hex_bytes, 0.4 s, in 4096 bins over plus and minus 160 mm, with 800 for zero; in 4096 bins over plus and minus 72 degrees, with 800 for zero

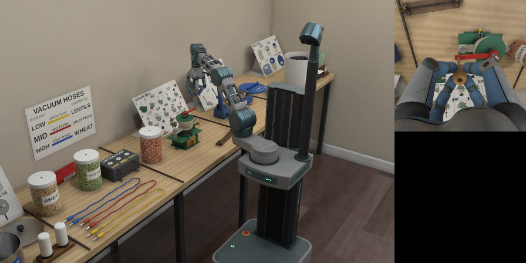R -24 978 2479, -5 100 -7, -99 -6 -14, 20, tips 0 -20 157, 18 0 157, 0 19 157, -21 0 157. Base. Camera 1280, -1 45 89, 100 1 0

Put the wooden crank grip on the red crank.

7F47F68D380E7FB804F7D800800800800800800800800800800800800800800800
